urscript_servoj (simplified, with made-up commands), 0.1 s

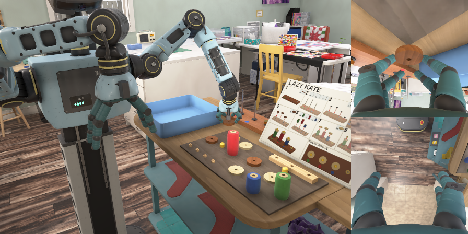R joints 120 13 -101 68 119 -97 -36, 508 -44 1154, 0 0 -100, 0 100 0, 112, tips 19 -66 131, 19 66 131, -19 66 131, -19 -66 131. L joints 16 126 -71 118 80 -58 58, 121 618 895, -40 37 -84, -68 -73 0, 48, tips 18 31 131, 19 -33 131, -19 -18 129, -19 18 129. Torso joints 703. Base. Camera 1049 -229 1408, -80 48 -37, 53 85 -5
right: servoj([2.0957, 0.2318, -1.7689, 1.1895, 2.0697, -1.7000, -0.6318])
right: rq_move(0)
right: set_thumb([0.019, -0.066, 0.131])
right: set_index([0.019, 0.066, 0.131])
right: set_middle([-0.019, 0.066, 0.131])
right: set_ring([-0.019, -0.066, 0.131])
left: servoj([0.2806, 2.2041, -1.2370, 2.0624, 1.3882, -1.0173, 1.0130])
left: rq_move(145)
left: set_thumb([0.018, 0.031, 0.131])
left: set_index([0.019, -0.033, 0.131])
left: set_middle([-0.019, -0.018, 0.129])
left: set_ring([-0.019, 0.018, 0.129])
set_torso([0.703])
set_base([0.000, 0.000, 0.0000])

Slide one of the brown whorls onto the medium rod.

right: servoj([2.0953, 0.2306, -1.7692, 1.1880, 2.0692, -1.6997, -0.6322])
left: servoj([0.3219, 2.3236, -1.3671, 1.9936, 1.4738, -0.9039, 0.7995])
left: rq_move(179)
left: set_thumb([0.018, 0.023, 0.129])
left: set_index([0.019, -0.021, 0.129])
left: set_middle([-0.019, -0.020, 0.129])
left: set_ring([-0.019, 0.020, 0.129])
set_base([0.000, 0.000, -0.0003])
